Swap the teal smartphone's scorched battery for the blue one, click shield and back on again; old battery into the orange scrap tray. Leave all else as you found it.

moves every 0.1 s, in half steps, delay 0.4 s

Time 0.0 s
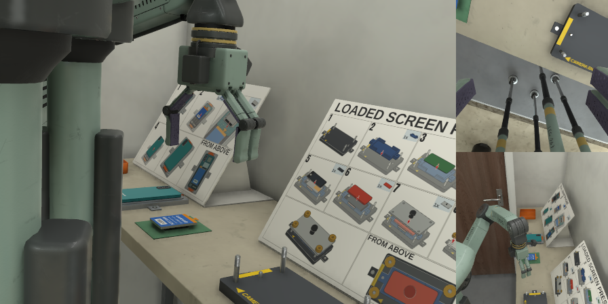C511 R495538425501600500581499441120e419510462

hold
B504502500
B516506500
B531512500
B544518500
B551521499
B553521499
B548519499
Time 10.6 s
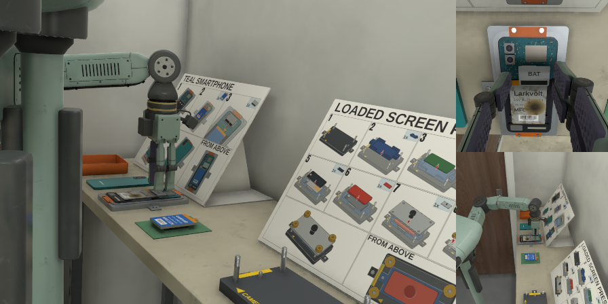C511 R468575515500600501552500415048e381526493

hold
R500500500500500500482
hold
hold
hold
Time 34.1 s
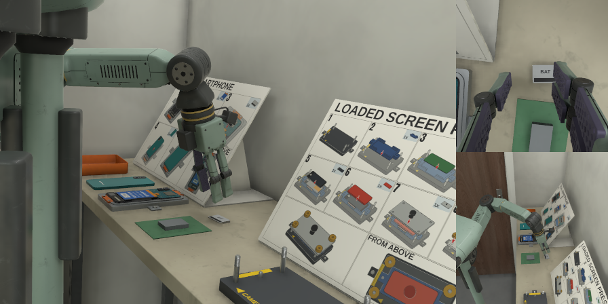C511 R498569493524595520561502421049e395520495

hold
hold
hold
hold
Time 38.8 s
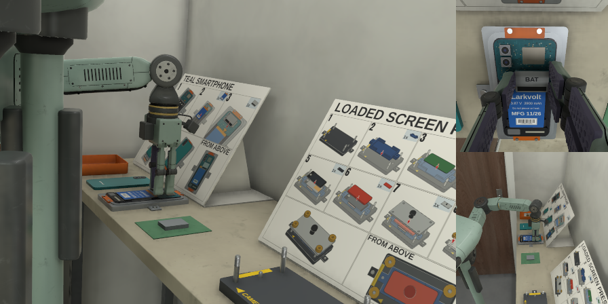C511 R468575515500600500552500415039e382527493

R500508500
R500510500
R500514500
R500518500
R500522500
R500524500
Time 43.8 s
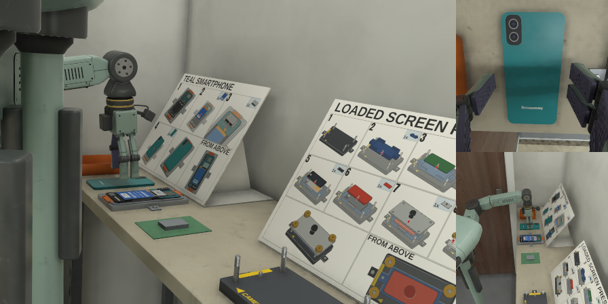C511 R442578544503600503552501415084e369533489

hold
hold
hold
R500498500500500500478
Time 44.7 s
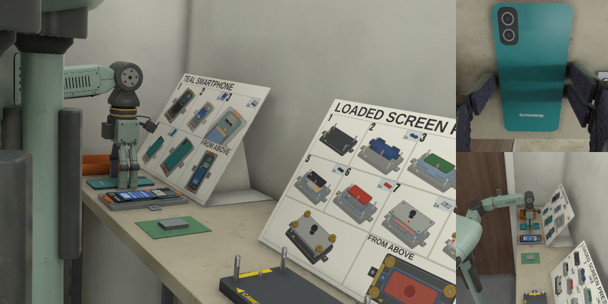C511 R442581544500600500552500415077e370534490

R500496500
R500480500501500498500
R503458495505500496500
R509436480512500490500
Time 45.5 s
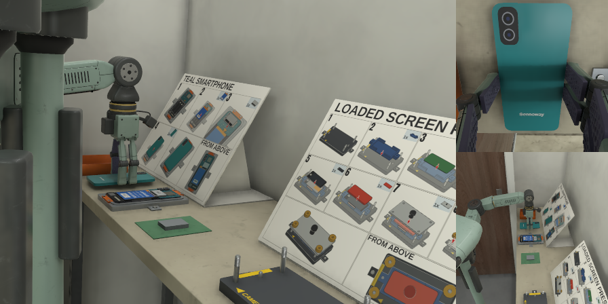C511 R442576543502600502552501415072e368530488

R556500416487500507500
R553516426479500514500
R543530441481500515500
R529540459483500511500
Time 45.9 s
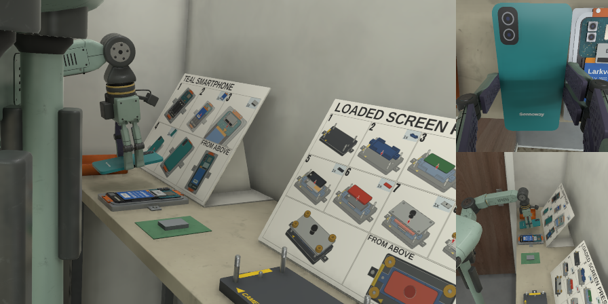C511 R449565529512598517553508415072e363528484

R516542474487500507500
R507538490494500503500
R504530497
R501516498499500502500
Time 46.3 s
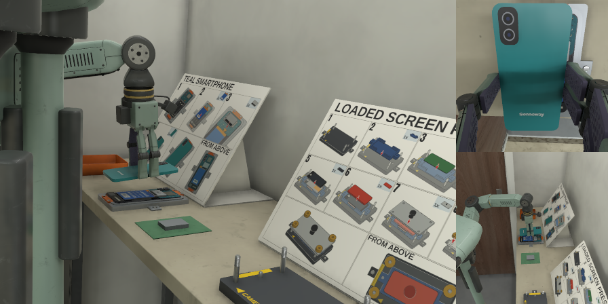C511 R459570514502600504552502415072e372525489

hold
R500500500
hold
hold
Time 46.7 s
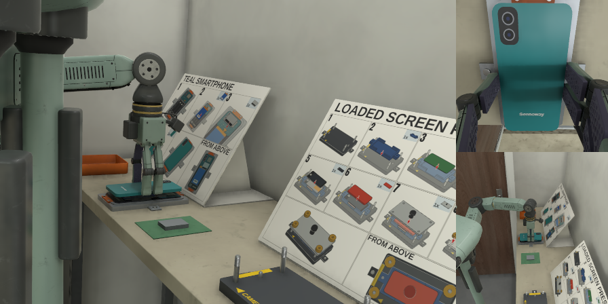C511 R460576513501600501552500415072e374528490

hold
R500502500
R498506499500502500500
R498508499
R500508500
R501506503
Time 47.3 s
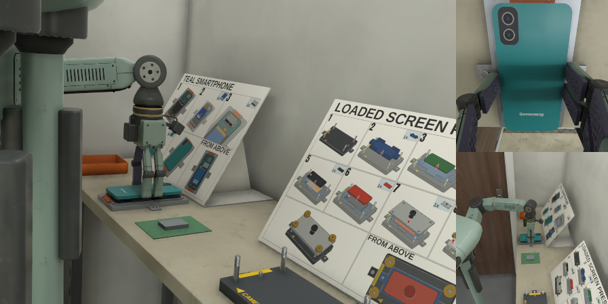C511 R460576513500600500553500415072e374528490

R499506502
hold
hold
R500506500
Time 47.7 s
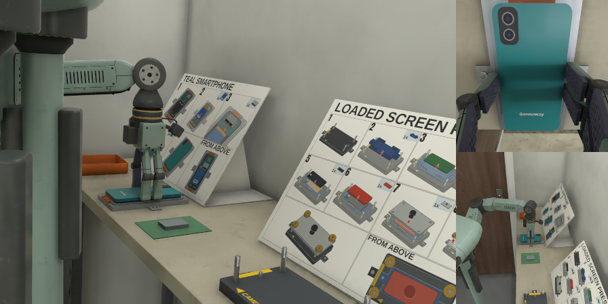C511 R460578513500600500552500414072e374529490

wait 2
R500508500
R500512500
R500518500
R502524501
R502526501
R502528501
hold
R500524500
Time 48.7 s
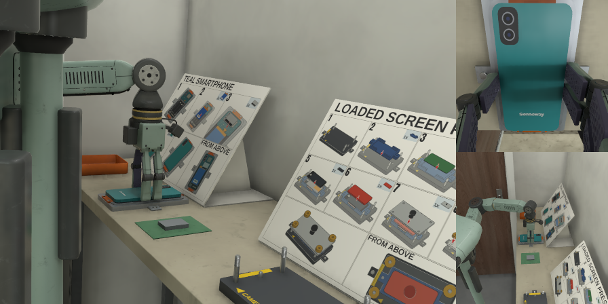C511 R460578513500600501552500415072e373529490

R500514500
R500506500
R500498500
R500492500
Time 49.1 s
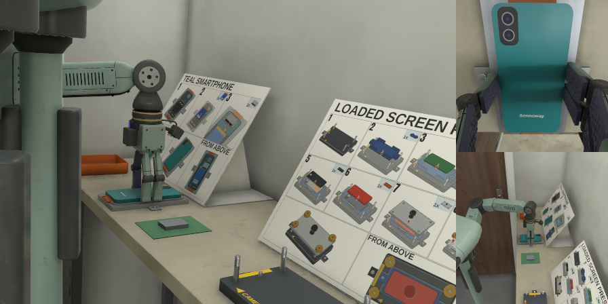C511 R460578513500600500552500415072e373529490

R500490500
hold
hold
R500490500500500500512
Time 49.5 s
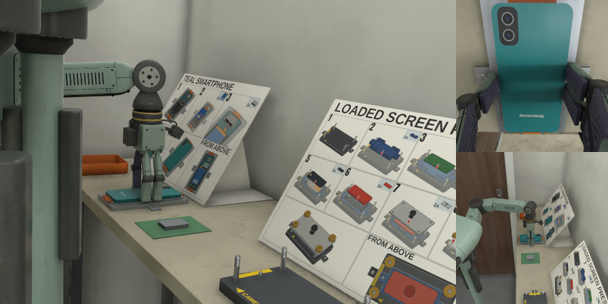C511 R460578513500600500552500415072e373529490

hold
R500492500
hold
hold
hold
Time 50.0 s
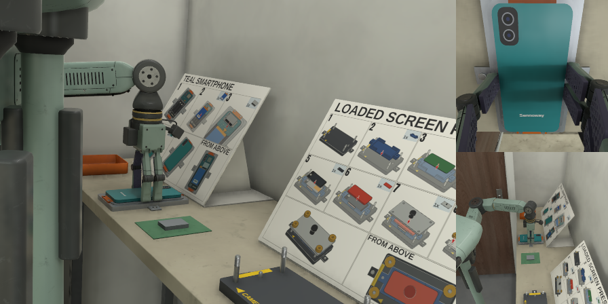C511 R460577513500600501552500415078e373528490

R500490500501500498500
R500470500502500496500
R500448500509500491500
R501434498517500484500
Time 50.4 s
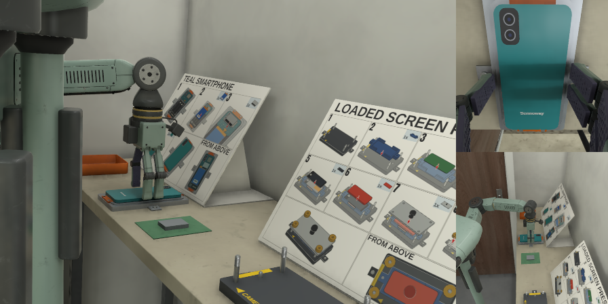C511 R460577513500600500552500415084e373528490

R503428499525500479536
R504428500526500477500e464490474
R505434503522500480500e470496480
R504450502514500487500
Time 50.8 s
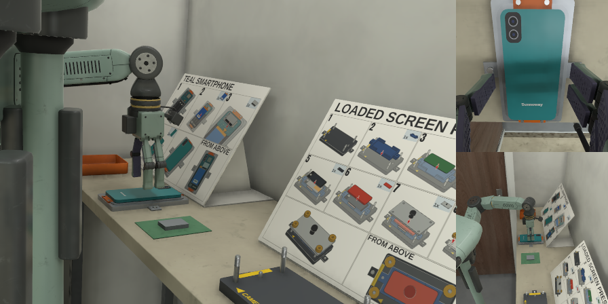C511 R460568513507600507552502415084e370525488

R504468502508500493500
R502486501
R500498500501500498500
hold
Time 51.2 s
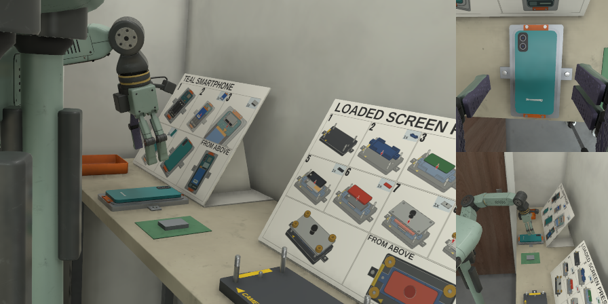C511 R461554513520596522553508415102e364523483

hold
R500500500
hold
hold
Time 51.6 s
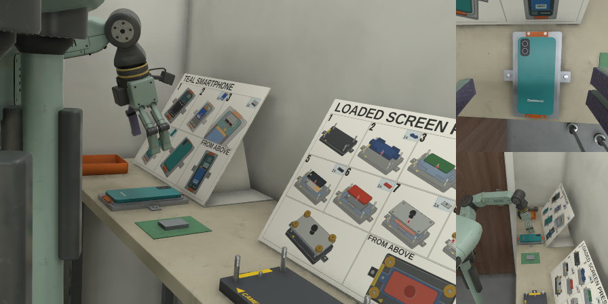C511 R461553513521595523553509416120e364522483

hold
hold
hold
hold
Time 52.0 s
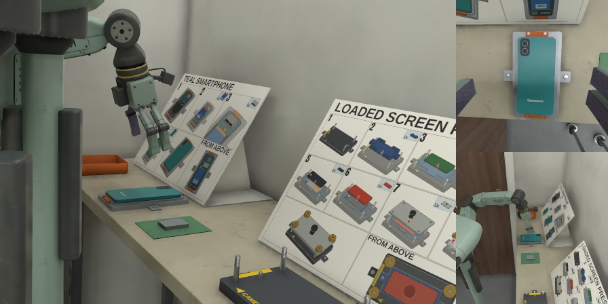C511 R461553513521595523553509416120e364522483

hold
hold
hold
hold
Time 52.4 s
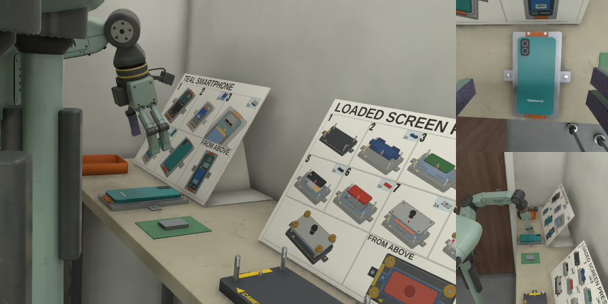C511 R461553513521595523553509416120e364522483

done
